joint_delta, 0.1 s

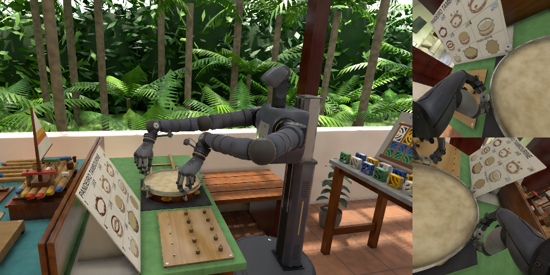R joints 82 -1 -68 30 90 -64 -39, 711 33 70, 0 0 -100, 44 90 0, 30, tips 15 24 124, 23 69 126, 6 70 125, -10 41 66, -21 39 60. L joints 92 49 -98 114 53 -95 107, 537 244 70, 0 0 -100, -76 -65 0, 30, tips 15 -24 124, 24 -69 126, 6 -69 126, -10 -40 66, -21 -39 59. Torso joints 602. Base. Camera 652 1300 581, -17 -95 -26, -99 17 4

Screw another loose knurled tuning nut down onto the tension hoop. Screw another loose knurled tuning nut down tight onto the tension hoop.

R499504496511493507523487t500505500i500495500m500495500r500500500l500500500 L501503501501498508486491t500492499i500505499m500504499r500500499l500499499 B500500500
